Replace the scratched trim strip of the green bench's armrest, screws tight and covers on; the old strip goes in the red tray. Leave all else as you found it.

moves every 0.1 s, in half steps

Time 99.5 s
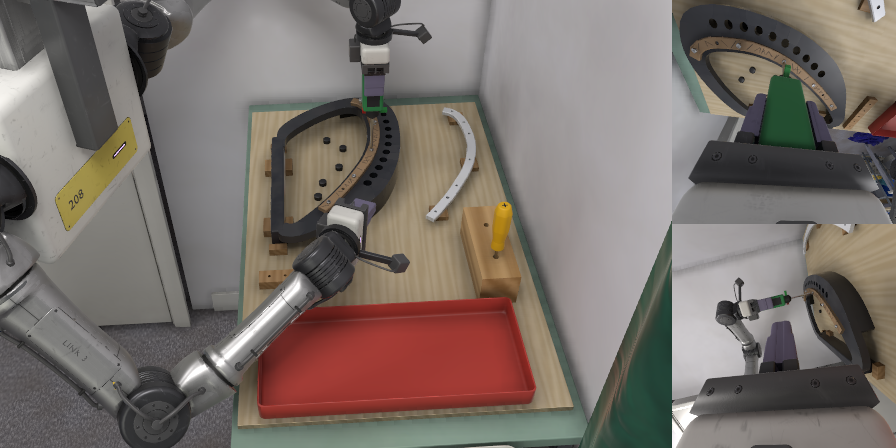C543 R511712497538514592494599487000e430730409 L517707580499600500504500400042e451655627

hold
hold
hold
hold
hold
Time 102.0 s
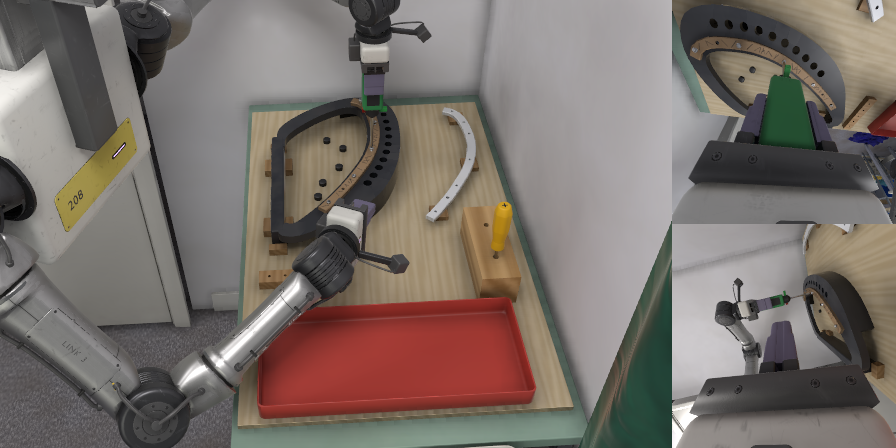C543 R510712497538514592494599487000e430730409 L517706579500600500505500400042e451655627

L490470474
L483480459
L475492447
L472498440
L474498441
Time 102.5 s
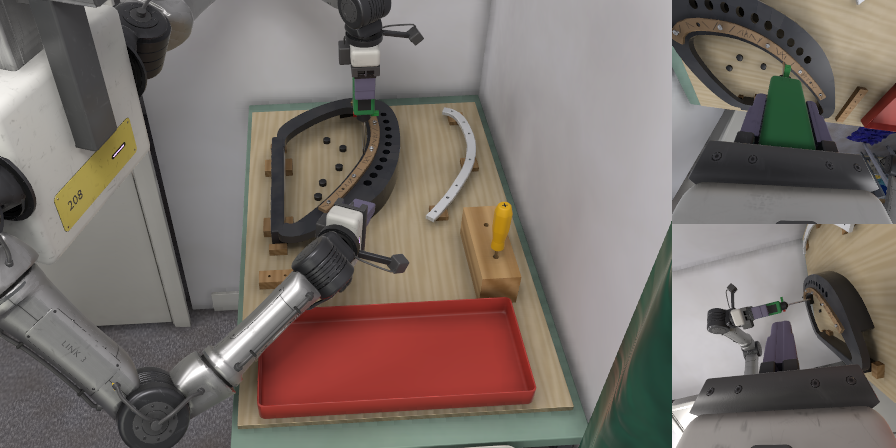C543 R510712497538514592494599487000e430730409 L511702568500600500505500400042e454656626

L477498445
L479500454
L487500471
hold
L500498500
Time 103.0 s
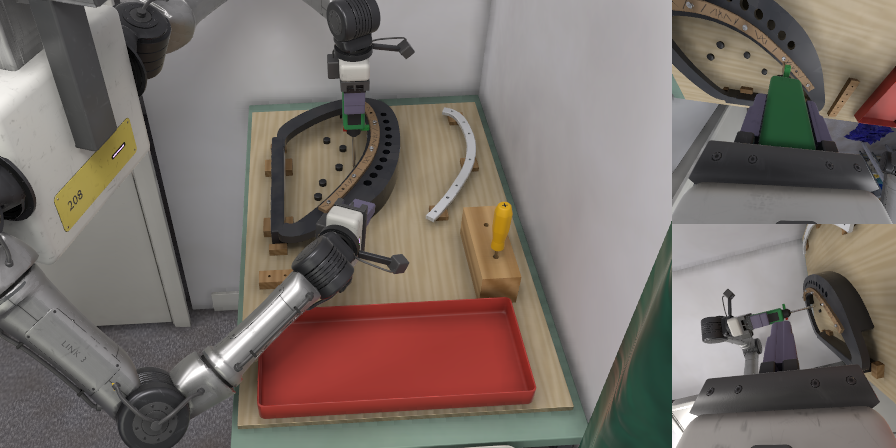C543 R510712497538514592494599487000e430730409 L507702558500600500505500400042e458658623

hold
L500500500
L500512500
L502524502
L502524502
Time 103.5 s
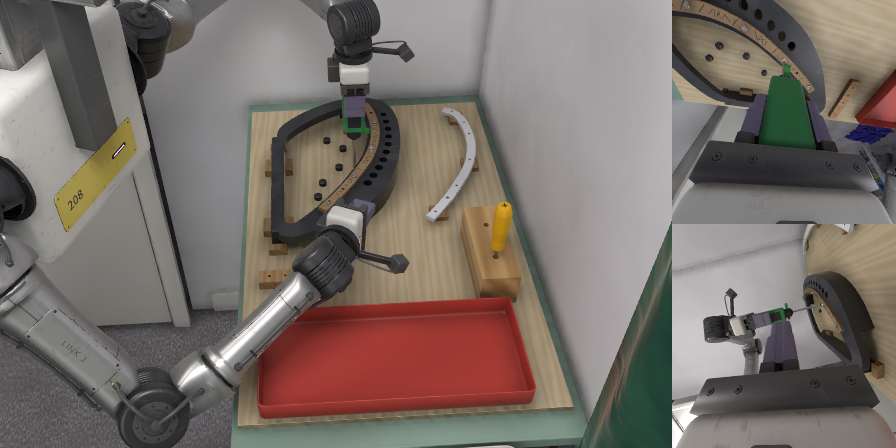C543 R510712497538514592494599487000e430730409 L507705558500600500504500400042e458658624

L500518500
L500514500
L498512500
L498512500
hold
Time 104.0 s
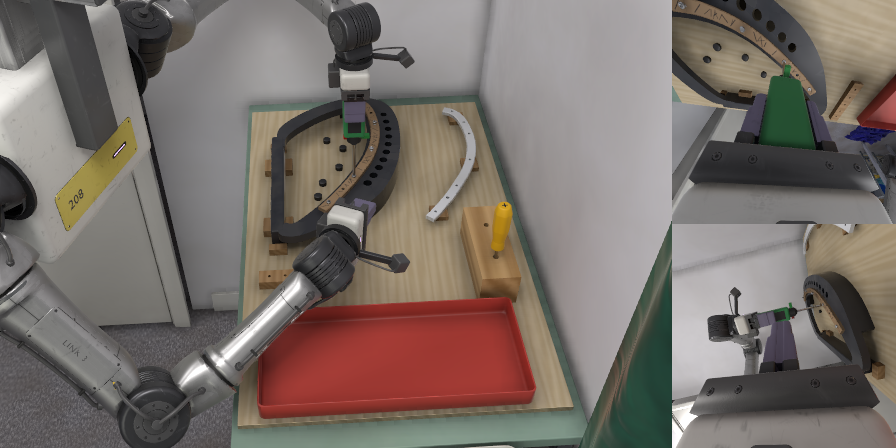C543 R511712497538514592494599487000e430729409 L507707558500600500504500400042e458658624

hold
hold
hold
hold
hold
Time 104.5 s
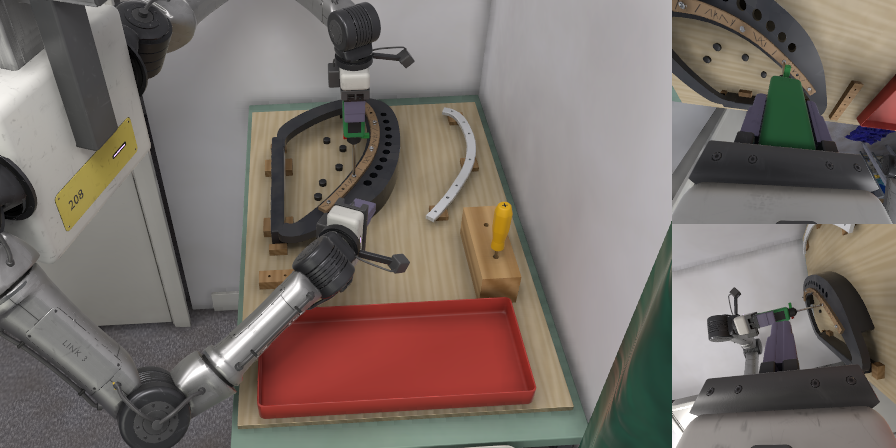C543 R511712497538514592494599487000e430730409 L507707558500600500504500400042e458658624

L498514500
hold
hold
hold
hold
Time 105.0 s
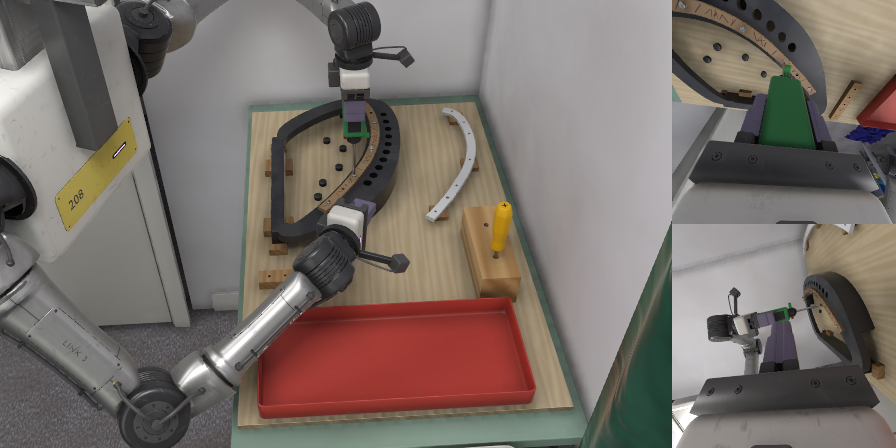C543 R511712497538514592494599487000e430730409 L507707558500600500504500400042e458658624

L498516500
hold
hold
hold
hold
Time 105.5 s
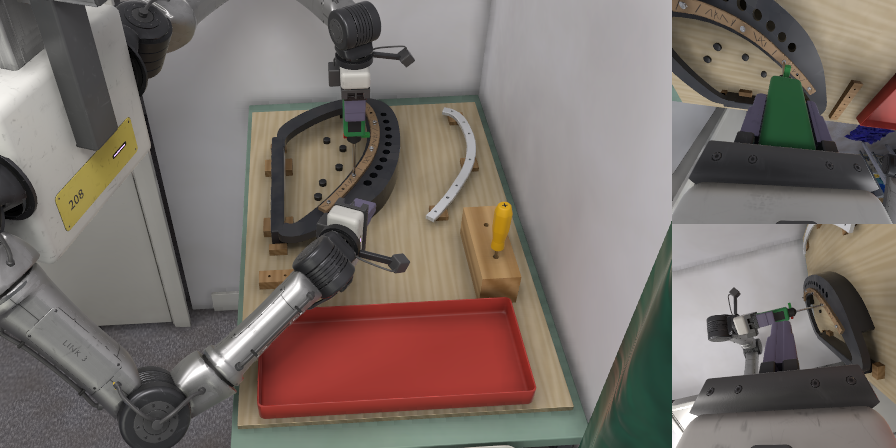C543 R511712497538514592494599487000e430730409 L507706558499600500504500400042e458658624

hold
hold
hold
hold
hold
